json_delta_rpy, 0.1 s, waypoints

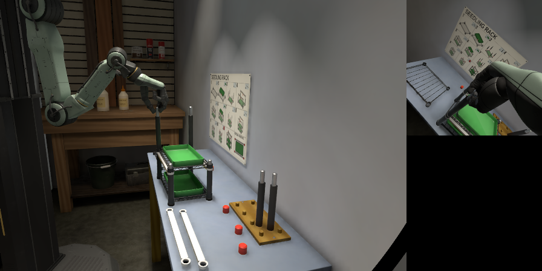R 491 92 324, 13 10 -99, 79 58 17, 7, tips 19 42 148, 31 66 149, 7 70 149, -14 52 67. Base. Camera 808 -1016 476, -10 97 -23, 99 10 2

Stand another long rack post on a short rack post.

{"arm": {"position": {"x": 0.7, "y": -1.5, "z": 1.7}, "rotation": {"roll": 0.0, "pitch": 0.2, "yaw": 0.0}, "grip": 0.08, "thumb": {"thumb_x": -0.1, "thumb_y": 0.0, "thumb_z": -0.1}, "index": {"index_x": -0.1, "index_y": 2.4, "index_z": 0.1}, "middle": {"middle_x": 0.0, "middle_y": 1.5, "middle_z": 0.0}, "ring": {"ring_x": 0.0, "ring_y": 0.0, "ring_z": -0.1}}, "base": {"forward": 0.9, "left": -0.1, "turn_left": 0.0}}
